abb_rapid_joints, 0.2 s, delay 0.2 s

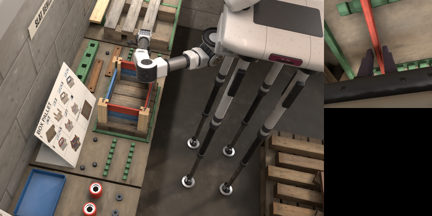R joints -44 96 108 129 96 72 -85, 589 -110 56, 0 1 -100, 0 -100 -1, 20. Torso joints 683. Base. Camera 413 1268 1583, 0 -59 -81, -98 -17 12
MoveAbsJ [-44.2,96.5,107.6,128.7,96.2,72.5,-84.7], vmax, fine, tool0;
g_MoveTo 19.9;
Set_torso [682.6];
Set_base [0.0,0.0,0.0];

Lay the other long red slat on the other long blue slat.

MoveAbsJ [-43.9,95.8,108.7,128.4,97.3,71.9,-84.9], vmax, fine, tool0;
g_MoveTo 0.0;
Set_base [0.0,-0.2,0.0];
